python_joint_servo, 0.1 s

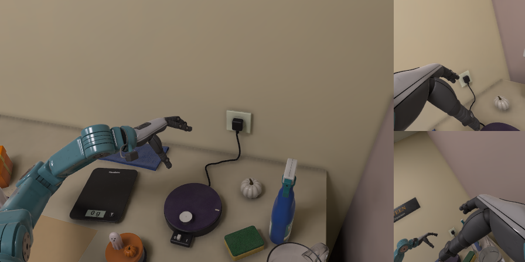R joints 36 30 -2 119 -75 53 -142, 440 -117 327, -25 97 -3, 90 24 37, 96, tips 15 -12 123, 21 106 124, 4 106 125. L joints -3 65 41 133 41 -79 67, 461 474 241, 59 -5 -81, -64 -64 -43, 96, tips 15 12 123, 21 -106 124, 4 -106 125. Torso joints 293. Camera 387 -160 803, 16 76 -63, 96 -26 -7
right.servo_j([0.636, 0.531, -0.031, 2.081, -1.304, 0.930, -2.481])
right.gripper.move(0.096)
right.move_thumb(0.015, -0.012, 0.123)
right.move_index(0.021, 0.106, 0.124)
right.move_middle(0.004, 0.106, 0.125)
left.servo_j([-0.057, 1.137, 0.718, 2.326, 0.714, -1.370, 1.171])
left.gripper.move(0.096)
left.move_thumb(0.015, 0.012, 0.123)
left.move_index(0.021, -0.106, 0.124)
left.move_middle(0.004, -0.106, 0.125)
torso.move(0.293)

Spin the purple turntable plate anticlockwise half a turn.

right.servo_j([0.639, 0.532, -0.031, 2.082, -1.304, 0.930, -2.478])
left.servo_j([-0.144, 1.127, 0.702, 2.290, 0.701, -1.297, 1.029])
